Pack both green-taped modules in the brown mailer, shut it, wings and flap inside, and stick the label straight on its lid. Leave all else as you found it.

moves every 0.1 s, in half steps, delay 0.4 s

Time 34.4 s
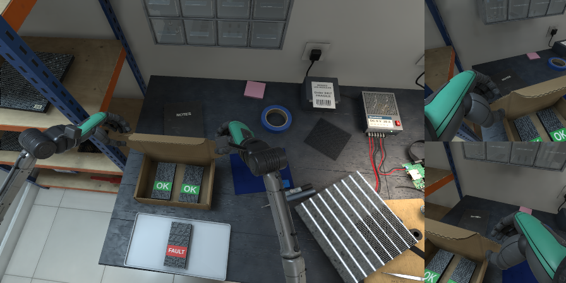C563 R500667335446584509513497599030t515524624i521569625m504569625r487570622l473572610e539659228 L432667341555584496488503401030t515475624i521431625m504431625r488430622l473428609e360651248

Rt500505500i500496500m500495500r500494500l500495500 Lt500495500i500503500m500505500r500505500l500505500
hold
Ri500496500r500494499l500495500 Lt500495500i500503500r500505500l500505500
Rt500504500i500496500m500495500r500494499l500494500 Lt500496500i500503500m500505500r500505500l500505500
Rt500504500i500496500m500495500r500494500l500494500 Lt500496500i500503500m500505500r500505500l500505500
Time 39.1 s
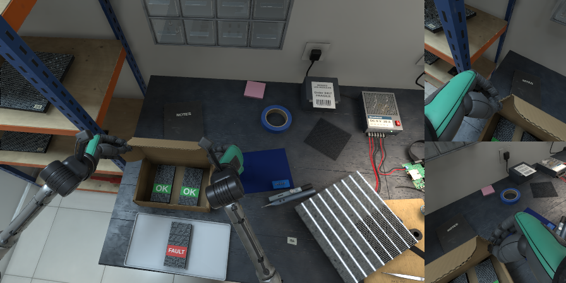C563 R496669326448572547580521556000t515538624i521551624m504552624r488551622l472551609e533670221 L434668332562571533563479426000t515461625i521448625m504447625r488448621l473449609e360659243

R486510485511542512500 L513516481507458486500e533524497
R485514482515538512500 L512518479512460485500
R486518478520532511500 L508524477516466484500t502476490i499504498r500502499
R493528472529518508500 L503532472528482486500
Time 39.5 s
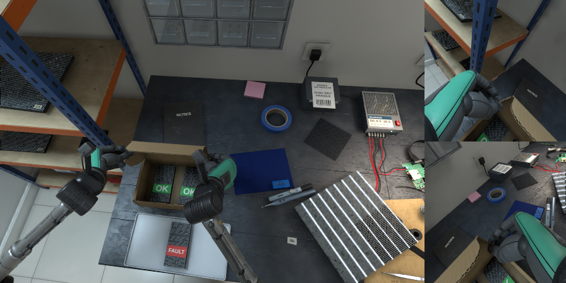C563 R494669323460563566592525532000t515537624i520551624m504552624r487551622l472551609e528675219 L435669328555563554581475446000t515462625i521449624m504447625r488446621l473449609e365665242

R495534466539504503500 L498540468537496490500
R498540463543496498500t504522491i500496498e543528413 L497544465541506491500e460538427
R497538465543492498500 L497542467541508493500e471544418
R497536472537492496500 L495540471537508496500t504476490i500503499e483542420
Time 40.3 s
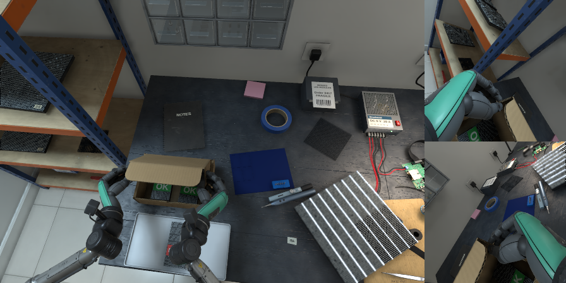C563 R491678312470527592595518526000t514536624i520550624m504553625r487553622l472551609e531685198 L435678317552526581586482451000t514462625i521449624m504445625r487445621l473449609e362678223

R501524490516498491500e486510468 L494526492519500507500e507514468
R502516494508498494500 L495518496511500504500e504508482
R503510497
R504506499500500500500 Lt501476490i499505498r500500501
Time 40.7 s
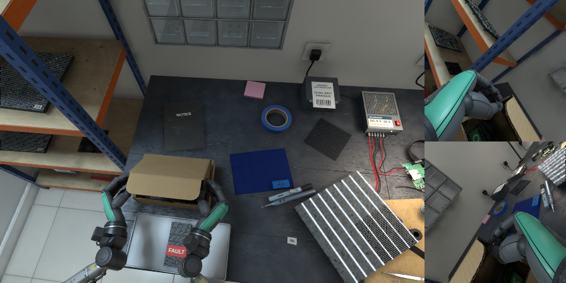C563 R490683309469511595595504530000t515536624i520551624m504553625r487551622l472551609e528688187 L435683314553510584585496447000t516462625i521448624m504446625r488447621l473449609e363683213

hold
hold
Rt502518493i500497499m500497499 Lt500487496i500502499m500504498
Rt502516495i500499500m500498500 Lt501500500i501500500m500501500r500500499
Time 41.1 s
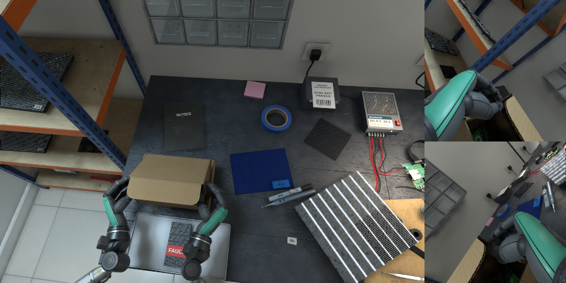C563 R490684308469507595595500531000t516537624i520551624m504552625r487551622l472551609e527689185 L435684313553506585585500447000t516461625i521448624m504447625r488447621l473449609e364684210

Rt501514495m500499500 Lt500501500i500499500m500499500r500499499l500499500
Rt501513496i501500500 Lt500501499i500498500m500498500r500498499l500498500
Rt501512496r501497498 Lt499500499i500497500m500496500r500497500l500497500
Rt501511497 Lt499501499i500496500m500496500r500496500l500496500
L500500500t499507499i500490501m500491500r500491501l500490500
Rt500510497i499500500r500498499 Lt498513498i500485501m500487500r500490501l500483500
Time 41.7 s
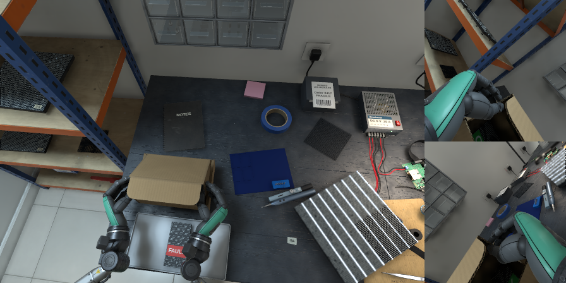C563 R490684308470507595595500530001t516536624i521552625m504553625r487551622l472551609e527689185 L435685313553507585585500447003t517465626i521447624m504446625r488447621l473449609e363684210

Rm500499500r500499499 Lt498519498i500481501m500485500r500486501l499483500
Lt499517500i500482501m500483501r500484500l500484501
Lt500510500i500489500r500485500l500487500
Lt500503501m500493500l500490499
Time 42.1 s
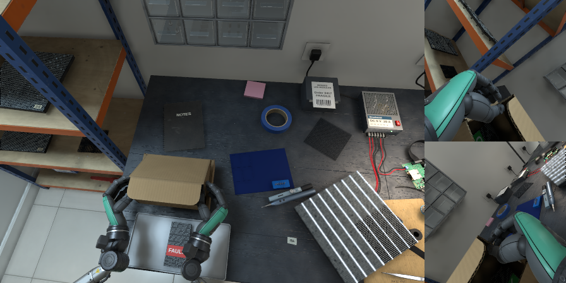C563 R490684308470507595595500531001t516537624i522553625m504553625r487551621l472551609e527689185 L434685313553507585585500447015t516469625i521440625m504439625r488440621l473441609e363684210

hold
hold
Ll500499500
hold
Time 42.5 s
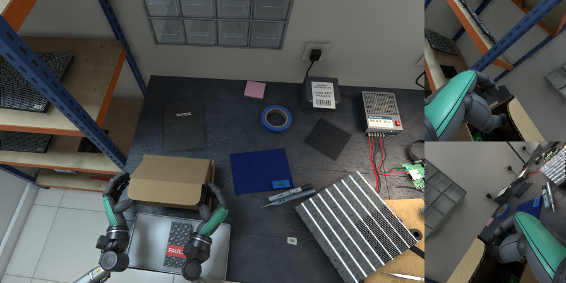C563 R491684308469507595595500531001t516537624i521553625m504553625r487552621l472551609e527689185 L435685313553507584585500447051t515487624i521420625m504421626r488422621l472421610e363684210

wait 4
L494500492
L481498475e489504464
L466494465e482506441
Rt499509497m500498499r501499500 L450492462e478504429
L436486472e472498427
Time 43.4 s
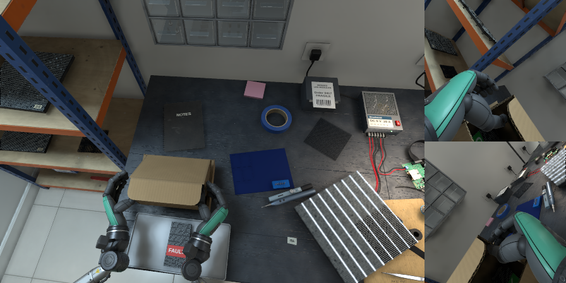C563 R491684308469507595595500531001t516537624i521553625m504553625r487552621l472551609e527689185 L435685313553507584585500447052t515487624i521420625m504420625r488420621l472417609e363684210

L420480485499502502500e473492425
Ri500498499 L432466496502506513500e477488439
L462454500502512530500e480488466
L493444502504516544500e473484497
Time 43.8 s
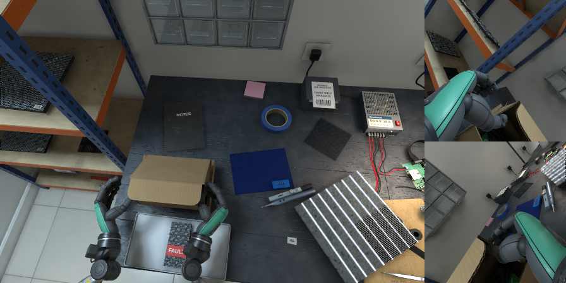C563 R491684308469507595595500531001t516537624i521553625m504553625r488552621l472551609e527689185 L427684306553507584585500447052t515487624i521420625m504420625r488420621l472417609e358685197

Ri500499500 L509442503505518548500e457472526
L518442502505518548500e449462544
L523446501503518547500e448456552
L529452502503518547500e458456555
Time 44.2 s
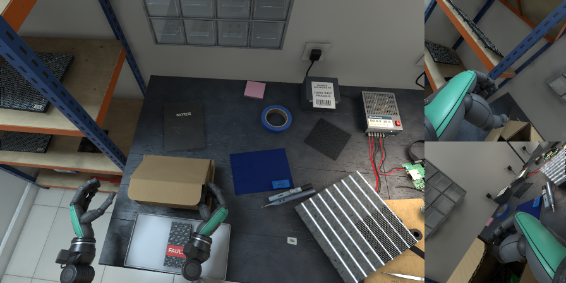C563 R491684308469507595595500531001t516537624i521553625m504553625r488552621l472551609e527689185 L416677305557514581580511442052t515487624i521420625m504420625r488419621l472417609e353682189

L540458501502520549500e467458559
L551466500502520549500e481466561
L559472499502520549500e495476564
L566478499505520548500e509484566
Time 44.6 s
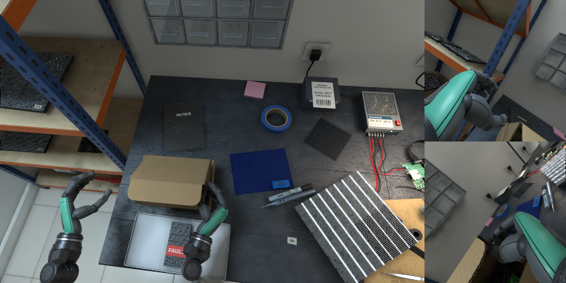C563 R491684308469508595595500531001t516537624i521553625m504553625r488552621l472551609e527689185 L419666305559532574564538433052t515487624i521420625m504420625r488419621l472417609e343674199

L570482501505520548500e516488569
L571482501503520547500e526488572
L572482499502518549500e534488573
L575488498503518546500e544492570
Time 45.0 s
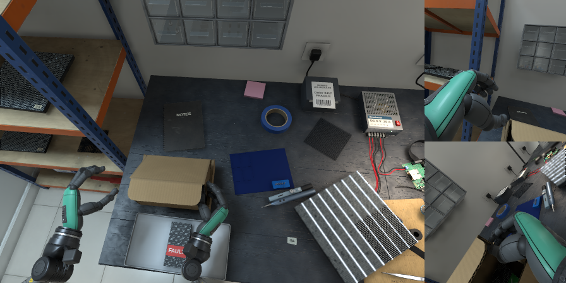C563 R491684308469508595595500531001t516537624i521553625m504553625r488552621l472551609e527689185 L430661305554550567537557427052t515487624i521420625m504420625r488419621l472417609e342668212

L580498496502516539500e554498563
L578512495501512528500
L570524494
L551534494501502504500
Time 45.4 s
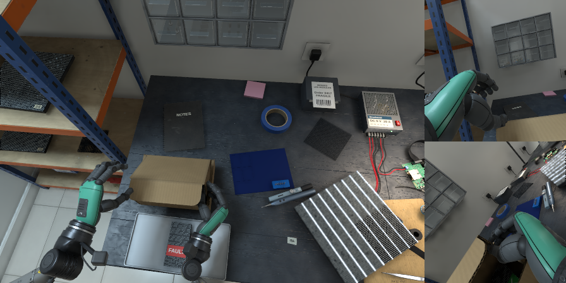C563 R491684308469508595595500531001t516537624i521553625m504553625r488552621l472551609e527689185 L444658305543565562506567426052t515487624i521420625m504420625r488419621l472417609e349667227

L527534496
L509524499
L502512501
Rt498509497r499500500
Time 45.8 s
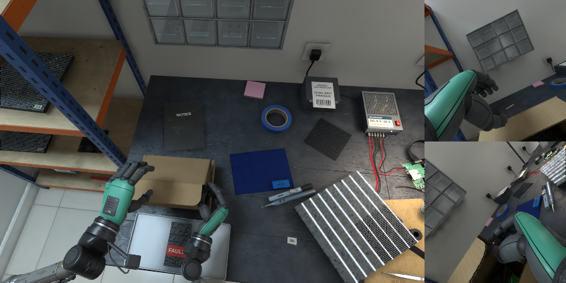C563 R491684308469508595595500531001t516537624i521553625m504553625r488552621l472551609e527689185 L458661303536571560490567427052t515487624i521420625m504420625r488419621l472417609e360670233

hold
L500500500
Rt499507498
Rt500502500m500499500
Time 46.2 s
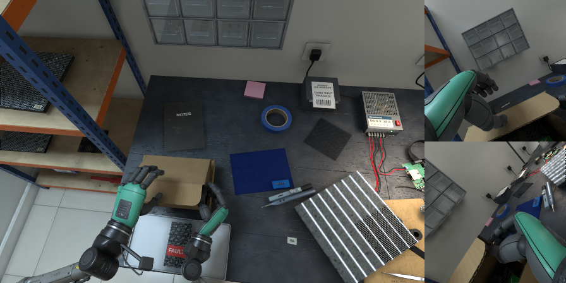C563 R491684308469508595595500531001t516537624i521553625m504553625r487552622l472551609e527689185 L461665303536571560490567427052t515487624i521420625m504420625r488419621l472417609e361672232

Rt500499500i500501500m500501500r501500500l500501500
Rt500499500i500502500m500502500r500502500l500502500
Rt500499499i500503500m500503500r500503500l500503500
Rt500498500i500503500m500503500r500503500l500503500
Rt500495500i500507500m500507500r500507500l500506500
Rt499492500i500510500m500510500r501509500l499511500
Rr500509500l500513500
Rr500507500
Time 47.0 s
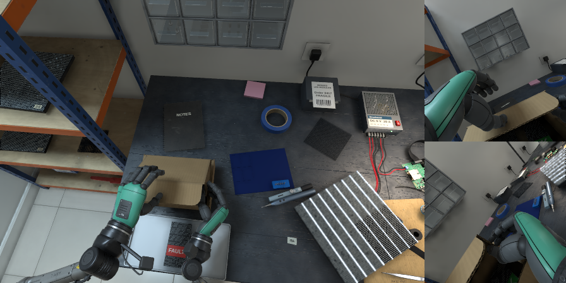C563 R491685308469508595595501531005t516535624i521555625m504556625r487554622l472553609e527689185 L461665303536571560490567427052t515486624i521420625m504420625r488419621l472417609e361672232

Rt500499500l501506500
hold
hold
Lt501501500
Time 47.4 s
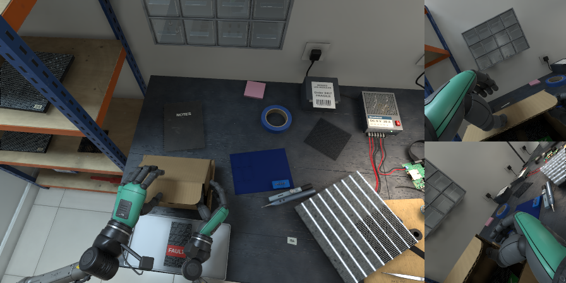C563 R491685308469508595595501531022t515528624i521565625m504565625r488564622l472565609e527689185 L461665303536571560490567427052t515486624i521420625m504420625r488419621l472417609e361672232

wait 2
R501498496
R507498479e498504474 Lt500501500
R516496461e498504451
R531490452e507500437
R547484455501498498500e513494432
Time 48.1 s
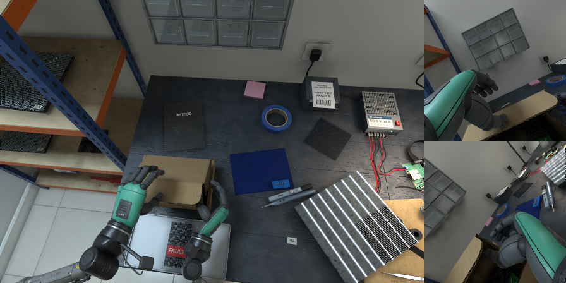C563 R491685308469508595595501531024t515527624i521566625m504566625r487567622l473569609e527689185 L461665303536571560490567427051t515486624i521420625m504420625r488419621l472417609e361672232

R563478471496492494500e521488438
R567472489491486489500e547476461
R549470511488476479500e582460501
R526474530484466473500
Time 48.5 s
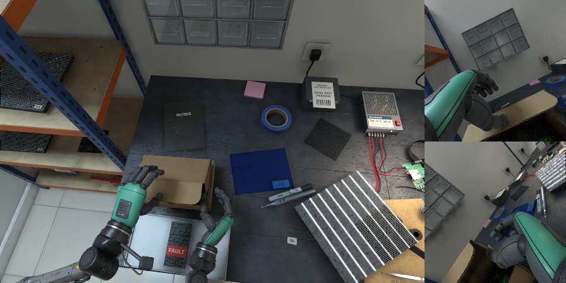C563 R497683299469508595595500531024t515527624i521566625m504566625r487567622l473569609e528689174 L461665303536571560490567427052t515486624i521420625m504420625r488419621l472417609e361672232

R512474540479462469500
R507474541477462469500
R506476538477462469500
R505478540479462469500
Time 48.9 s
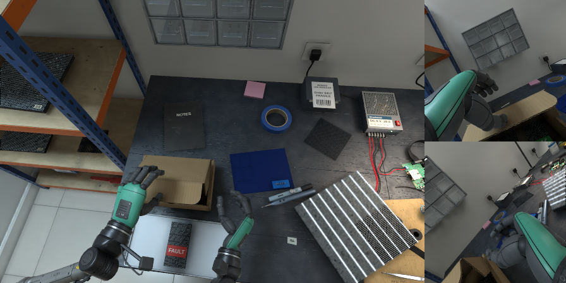C563 R506678300456521587588492546024t515527624i521566625m504566625r487567622l473569609e542681172 L461665303536571560490567427052t515486624i521420625m504420625r488419621l472417609e361672232

R501484545479462469500
R491490552477462469500
R472502562477462469500
R454512571478462467500
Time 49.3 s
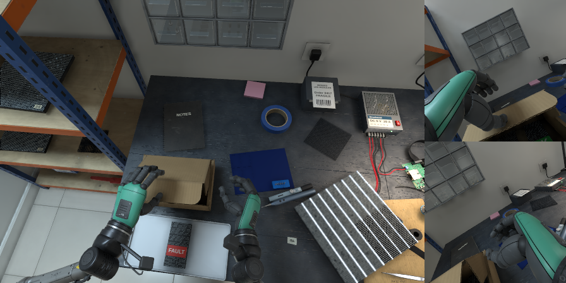C563 R507674308442543569570483569024t515527624i521566625m504566625r487567622l473569609e561664185 L461665303536571560490567427052t515486624i521420625m504420625r488419621l472417609e361672232

R437522580478462467500
R429526583478462467500
R425528584477462469500 Lt499501500
R425528584479462469500
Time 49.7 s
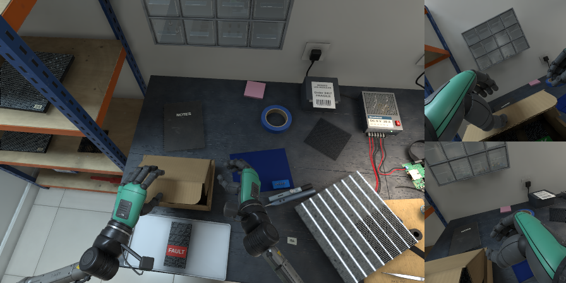C563 R502675319439565545546483587024t515527624i521566625m504566625r487567622l473569609e563652202 L461665303536571560490567427052t515486624i521420625m504420625r488419621l472417609e361672232

R423530581479462468500
R425534576481464470500
R430542556485474476500
R439556536491484484500
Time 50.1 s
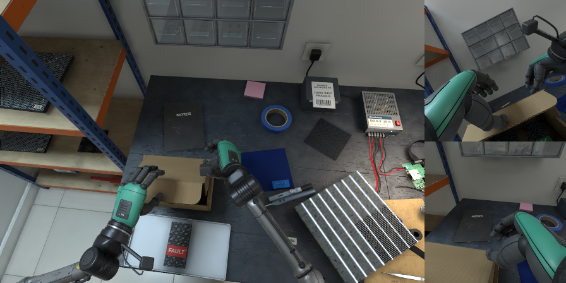C563 R489681335446582518519490598024t515527624i521566625m504566625r487567622l473569609e550647226 L461665303536571560490567427052t515486624i521420625m504420625r488419621l472417609e361672232

R454564518
R465562505
R479552495
R489536490
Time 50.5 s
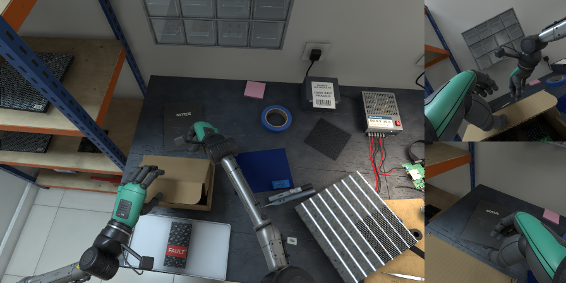C563 R476689346458591499498500600024t515527624i521566625m504566625r487567622l473569609e526643243 L460665303536571560490567427052t515486624i521420625m504420625r488419621l472417609e361672232

R497520490
Lt500501500
hold
Rt499497500 Lt501502500
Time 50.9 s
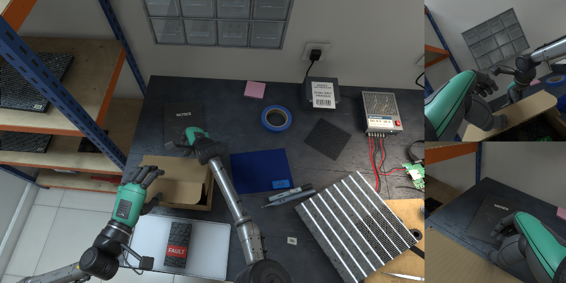C563 R471700347459591499498500600023t515528624i521566625m504566625r487567622l473569609e520647243 L461665303536571560490567427052t514486624i521420625m504420625r488419621l472417609e361672232

hold
Rt499496501
Rt499495501
L501506496
Rt498495501 L501518490500498500500
Rt498495501 L503528486498496499500e501510490
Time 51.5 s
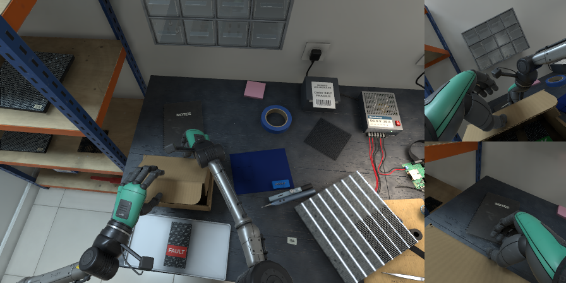C563 R471700346459591499498500600021t516530624i521566625m504566625r487567622l473569609e521647243 L461665303536571560490567427052t515487624i521420625m504420625r488419621l472417609e361672232

R499506497501498498500 L503534486498496499500
Rt498495500 L503536492
L502536501
R499506497500500500500 L502536507497500501500
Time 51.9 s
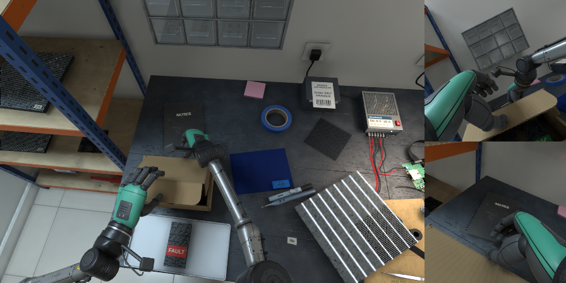C563 R471700346459591499498500600023t515528624i521566625m504566625r487567622l473569609e521647243 L461667302536571561490567427051t515486624i521420625m504420625r488419621l472417609e361673230

L502536513
L502534518496498501500
L503530522
L502528524498500499500
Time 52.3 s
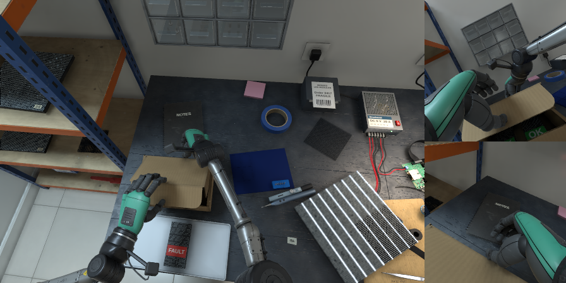C563 R471700346459591499497500600023t515528624i521566625m504566625r487567622l473569609e520647243 L461674301535572560492567426052t515486624i521420625m504420625r488419621l472417609e361675228

L504526527e504498506
L503520522t501499500
Rt499494501 L502510513t500498501
Lt500497501
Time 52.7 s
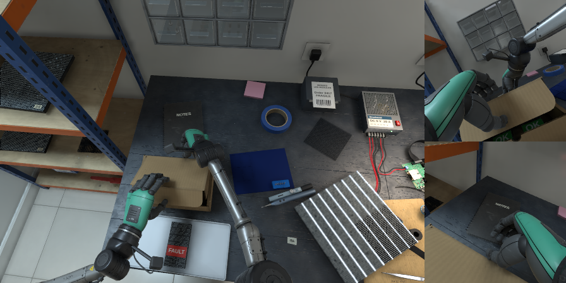C563 R471700346459591499497500600023t515528624i521566625m504566625r487567622l473569609e520647243 L461681304534573559492565424054t515489624i521420625m504420625r488419621l472417609e363676228

hold
Rt499494501
Lt499497500
L501502504
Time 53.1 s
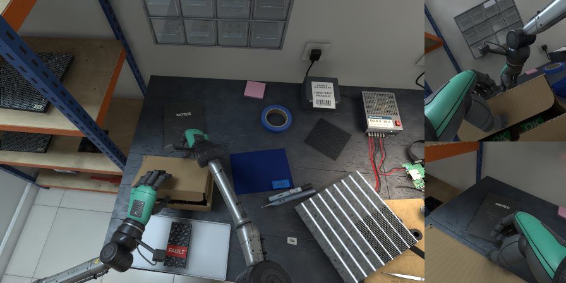C563 R471700346459591499497500600023t515528624i521566625m504566625r487567622l473569609e520647243 L462684307535574558491564424054t516489625i521420625m504420625r488419621l472417609e363675229

L501510504497498503500
L502518505492496506500t499497499
L504522508483496507500
L502524507477498505500
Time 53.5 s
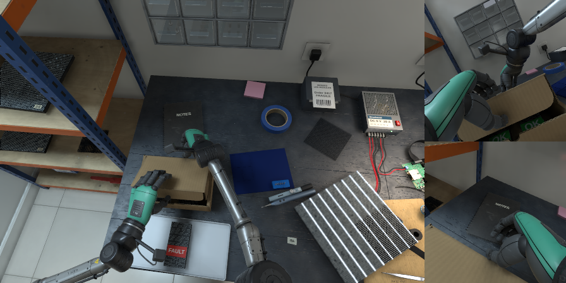C563 R471700346459591499497500600024t515527625i521566625m504566625r487567622l473569609e520647243 L462684307535574558491564424053t516488625i521420625m504420625r488419621l472417609e363675229

L501520511473498505500
L501516511469500504500
Rt499494500 L499512508467500503500
L499512504465500503500t500496500m500501500r500500501l500501500e510482527
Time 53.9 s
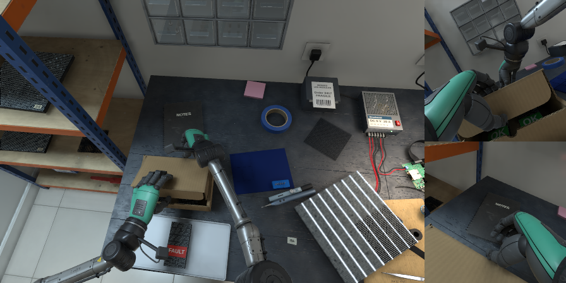C563 R471700346459591499497500600024t515527625i521566625m504566625r487567622l473569609e520647243 L462688307531579552491557418052t515486624i521420625m504420625r488419621l472417609e366675230

L499512497465500503500t500492500i500503500l500505500e512482527
L498510495465500503500t501490500i500504500m500502500r500501500
L499512491465500505500r500501500
R501504498 L499512489465500505500r500501499
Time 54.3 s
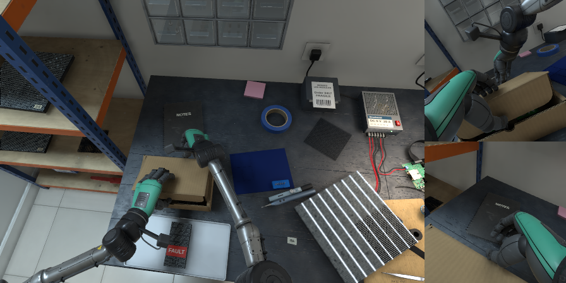C563 R471700346459591499497500600023t515528624i521566625m504566625r487567622l473569609e520647243 L462691308529589535489539409056t515490624i521420625m504417625r488418621l472417609e368673235

R504486501e508488503 L499514489467500503500t501491499i500502500m499505500l500501500
R509460505 L500514494470500502500t500491499i500503500m499506500r500501500l500502500
R519432507504502499500t499500500 L499510497474500502500r500501500l500503500
R527420503507502498500t500504500 L501508498480500502500t499506500i500496500m500503500r500503500l500495500
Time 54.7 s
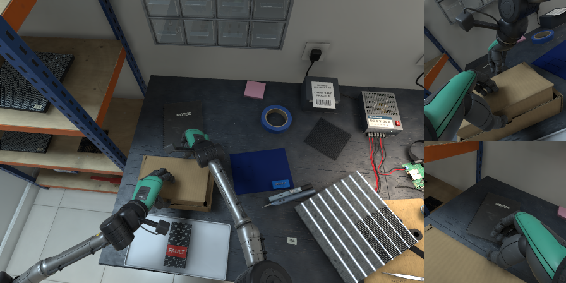C563 R471700346459591499497500600025t515526624i521566625m504566625r487567622l473569609e520647243 L462692305526596514489517402052t515486625i521423625m505416625r488415622l472422609e371670239

R539432484515504494500t501505500 Lt500509500i500494500m500499500
R547452463524504491500 L501502498r499505500
R552472446529504491500 L497490497503500499500l500498500
R549478443530504491500 L495476496509500499500r499505501
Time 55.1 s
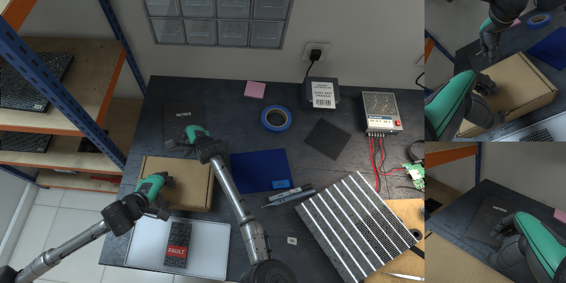C563 R474691347460592501498498600029t514522625i521566625m504566625r487567622l473569609e526643243 L462695304524597495488498401039t515478624i521426625m504421625r488415621l472424609e374669242

R547482442530506491500 L494466498513500498500r500501501
R547484442531506490500e570508431 L495468496511500499500r500499500
R547482444531506490500 L497478497506500500500
R547484444530504491500
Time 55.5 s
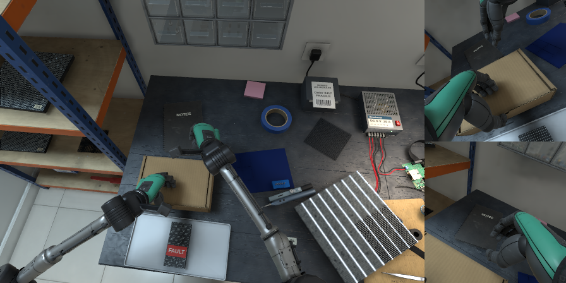C563 R483681340466592517500482598024t515527625i521566625m504566625r487567622l473569609e545644232 L461694303524597494488497401052t515487624i521420625m504420625r487420621l472417609e373669242

R546484446529504491500
R545486450529504491500
R535488459523504493500
R525494471516502495500 L500500500
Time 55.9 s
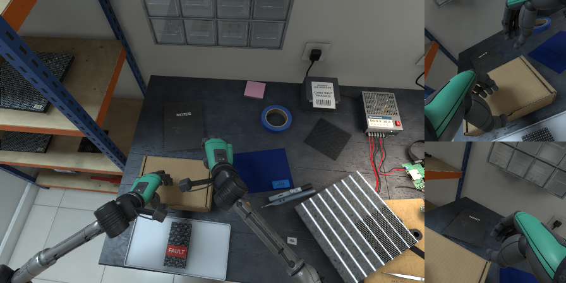C563 R493677329474588539503460592024t515527625i521566625m504566625r487567622l473569609e558646218 L461689303524597501488504401052t515487624i521420625m504420625r487420621l472417609e372668242

R513496486
R506500496
hold
hold
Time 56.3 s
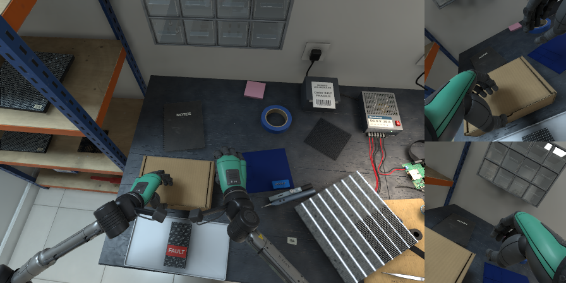C563 R501674320480581555502444583024t515527625i521566625m504566625r487567622l473569609e564648206 L461689303524597501488504401052t515487624i521420625m504420625r487420621l472417609e372668242

hold
R520498492503504499500t500498500i500503501m500503500r500503500l500503500 L487480502t500498500i500502500m500502500r500502500l500503500
R543496485505510498500t500497500 L472464503503502499500t500495500i500505500m500505500r500505500l500505500
R574494475508516494500i500503500 L449454506508510496500l500505500
R591494468509518492500t500499500e532470443 L435460509515520493500t500496500i500505500m500505500r500505500l500505500e421478477
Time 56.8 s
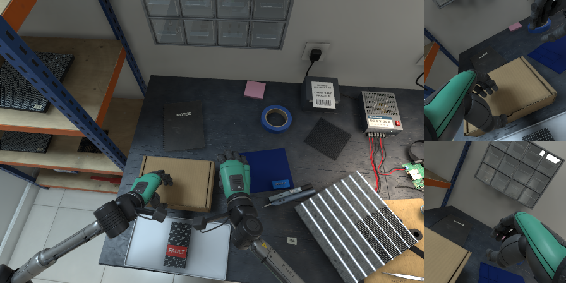C563 R502674319480580556502443582024t515527625i521566625m504566625r487567622l473569609e564648205 L461689303524597501488504401052t515487624i521420625m504420625r487420621l472417609e372668242

R606494462510520491500 L430472514522528491500t500496500i500505500m500505500r500505500l500505500
R612494463511522491500 L434486513525534488500r500505500l500505500
R617494462511522491500 L439496513525536488500t500497500i500504500m500504500r500505500l500505500
R617492462511522491500 L440498513525536488500t499497500i500504500m500504500r500505500l500505500
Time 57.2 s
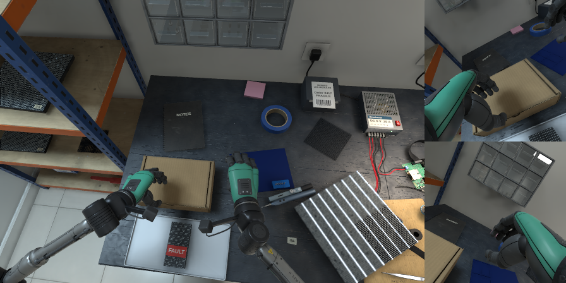C563 R513673316487578561507439579030t515524625i521569625m504569625r487570622l473571609e569644196 L454682304526597503484507402043t515483624i521424625m504424625r487424621l472422609e363665240

R615492461511522491500 L440498513525536488500i500504500m500504500r500505500l500505500
R613492461511524491500 L438498515526536486500t500497500i500504500m500504500r500505500l500505500
R608494463510522491500 L442498516525534488500t500497500i500504500m500504500r500505500l500505500
R602494467510520491500 L444498515523530489500t500497500i500504500m500504500r500505500l500505500
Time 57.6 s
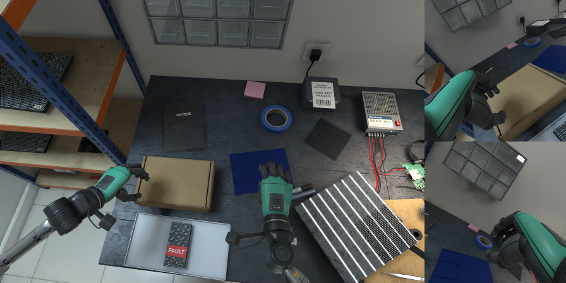C563 R537672308501574568514433573030t515524625i521569625m504569625r487570622l473572609e574635183 L441679308536593512463526411035t516479624i521430625m504429625r487430621l472428609e345660230

R600496469509520492500 L448498516521528488500t500497500i500504500m500504500r500505500l500505500
R600496467511520493500 L448498516521530488500t500497500i500504500m500504500r500505500l500505500e504528476
R600494467509520492500 L449498514523532489500t500497500i500504500m500504500r500505500l500505500e522554480
R598494468509520492500 L447498512525532488500t500496500i500504500m500505500r500505500l500505500e529556489
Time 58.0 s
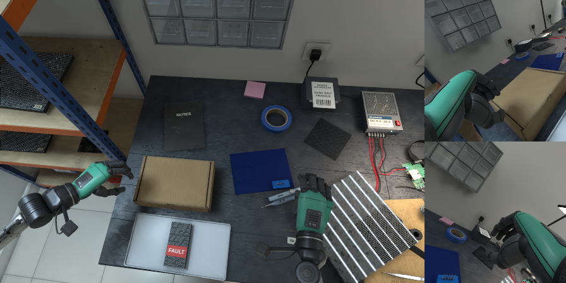C563 R559670300516568572520427565030t515524625i521569625m504569625r487570622l473572609e576624176 L430678311547586518446544428027t515476624i521435625m504434625r487436621l472434609e335651223

R586496472509518492500 L449498512523530489500i500505500m500505500r500505500l500505500
R564498480506512494500 L461498510518524491500t500496500i500505500m500505500r500505500l500505500
R543498487503508497500 L477498507510516495500t500496500i500505500m500505500r500505500l500504500
R519498494 L490500503505508498500t500496500i500505500m500505500
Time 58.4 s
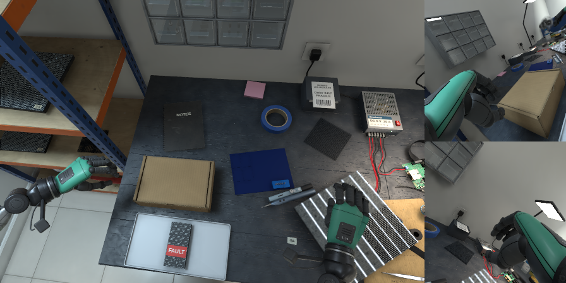C563 R580668294529562573525421557030t515524625i521569625m504569625r487570622l473572609e576617172 L419678314557579520438558448019t515473624i521439625m504439625r487442622l472441609e337658220

Lt500496500i500505500m500505500
L501500498t500496501
Lt500496501
Lt500495500
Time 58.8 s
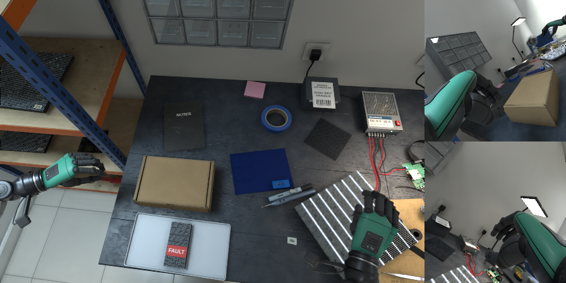C563 R592668290537558573526418551030t515524625i521569625m504569625r487570622l473572609e575615171 L412677316565574520435567464008t515468624i521445625m504445625r487448622l472446609e341662221

Lt500493500
Lt500496499i500502500m500501500 B500498502
Lt501485494i499508497m500504498 B502490511
Lt503471486i498516493m501508496 B506476526
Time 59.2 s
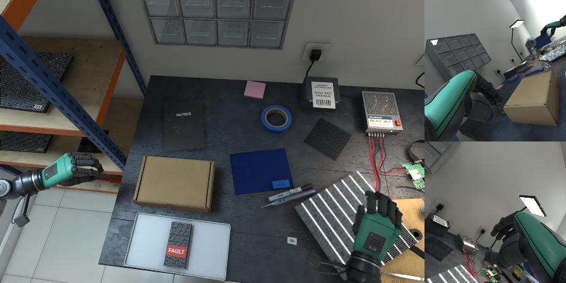C563 R592668290537558573526418551030t515524625i521569625m504569625r487570622l473572609e575615171 L412677316565573520435567464000t515464625i521449625m504449625r487449622l472447609e341662221

Lt505464479i497521489m501510494 B511461541
Lt504473486i498516492m501506496 B514450553
Lt503484492i498511495m500504498 B516443561
Lt502494497i499506498m500501500 B517439565
